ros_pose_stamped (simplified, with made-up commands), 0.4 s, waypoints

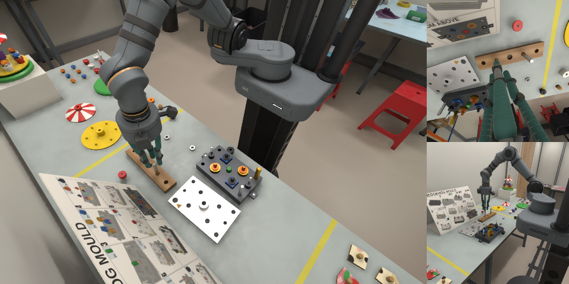R 533 -82 104, 0 0 -100, 49 -87 0, 26. Base. Camera 694 293 657, -48 -41 -78, -67 74 3
pose: {position: {x: 0.5334, y: -0.0822, z: 0.1040}, orientation: {x: -0.967, y: -0.255, z: 0.003, w: 0.000}}
gripper: {position: 0.0260}
base: {forward: 0.0000, left: 0.0000, turn_left: 0.000}

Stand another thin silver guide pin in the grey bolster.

pose: {position: {x: 0.5325, y: -0.0829, z: 0.0690}, orientation: {x: -0.967, y: -0.256, z: -0.003, w: 0.001}}
